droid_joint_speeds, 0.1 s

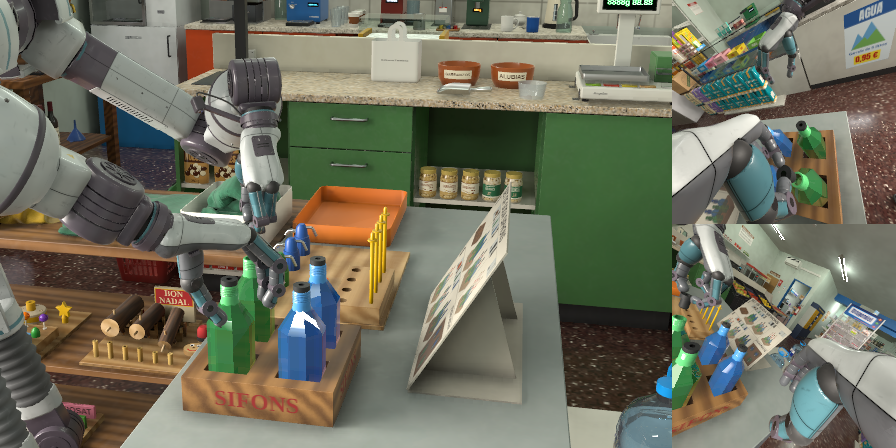R joints 41 105 -64 129 3 -9 83, 480 -447 255, 30 10 -95, 89 32 32, 49, tips 22 23 153, 30 93 154, 6 93 154. L joints 62 20 -60 116 60 -89 7, 490 -131 258, -8 15 -99, -29 94 16, 9, tips 24 -36 134, 27 -76 136, 9 -56 79. Torso joints 553. Camera 538 -1571 743, 6 95 -32, 100 -6 1

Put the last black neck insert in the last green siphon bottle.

[0.02, 0.00, -0.03, -0.02, -0.02, 0.02, 0.01, 0.58, 0.000, 0.000, 0.000, 0.000, 0.000, 0.000, 0.000, 0.000, 0.000, -0.01, -0.03, -0.05, -0.04, -0.05, 0.00, 0.00, 1.00, 0.000, 0.000, 0.000, 0.000, 0.000, 0.000, 0.000, 0.000, 0.000, 0.000]
